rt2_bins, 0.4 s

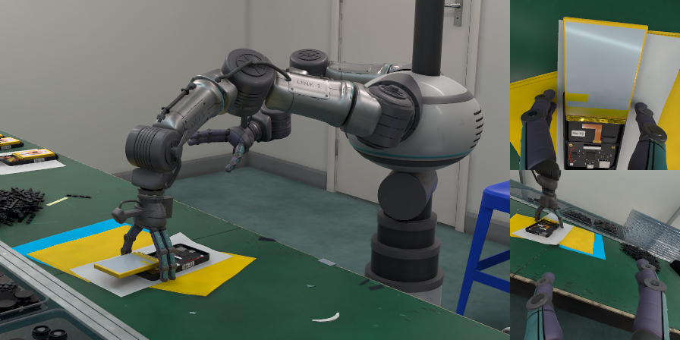R 331 187 852, 42 87 -24, 86 -30 41, 83, tips 0 -50 96, 8 49 97, -8 49 97. L 283 525 763, 6 9 -99, 94 -35 2, 83, tips 0 49 96, 8 -47 97, -8 -47 97. Camera -249 1470 1183, 35 -90 -25, -93 -36 1

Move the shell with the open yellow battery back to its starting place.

0 128 128 128 128 128 128 0 128 128 128 128 128 128 128 128 128 128 128 132 128 128 128 0 128 128 128 128 127 128 128 127 128
